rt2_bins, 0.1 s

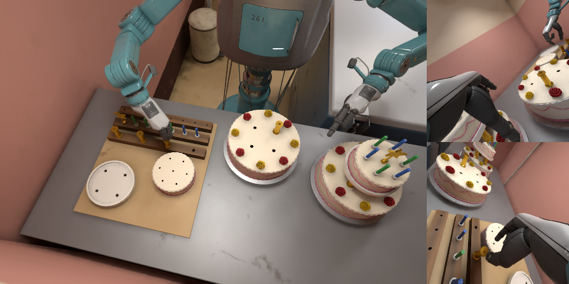R 563 -266 134, 0 0 -100, 61 79 0, 18, tips 15 23 124, 15 70 126, 7 43 74. L 462 241 193, 39 -28 -88, -81 35 -47, 71, tips 15 12 123, 15 -104 124, 6 -44 75. Base. Camera 914 -22 842, -44 -10 -89, -22 98 0

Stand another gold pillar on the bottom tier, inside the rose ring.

0 128 128 126 128 128 128 206 128 128 128 128 128 128 128 128 128 128 128 128 128 128 128 66 128 128 128 128 128 128 128 128 128 128 128 128
